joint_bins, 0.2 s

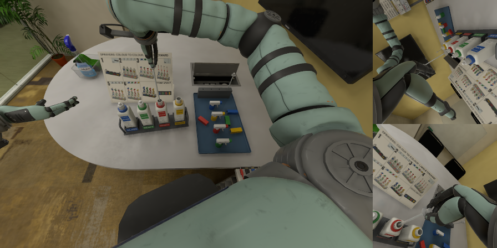R joints 96 44 -65 97 111 -132 145, 539 -98 392, 1 1 -100, 87 -50 0, 5, tips 13 28 104, 20 47 106, 5 44 104. L joints 29 72 -19 111 133 -42 -114, 516 225 341, 87 -35 -34, 37 93 0, 81, tips 13 10 103, 18 -89 104, 3 -90 105. Torso joints 285. Base. Head -24 53. Camera 104 -29 650, 49 -25 -84, -40 -92 4

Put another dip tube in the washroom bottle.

123 128 127 131 122 131 129 0 128 128 128 128 128 128 128 128 128 128 128 128 128 128 128 128 255 128 128 128 128 128 128 128 128 128 128 128 128 128 128 128
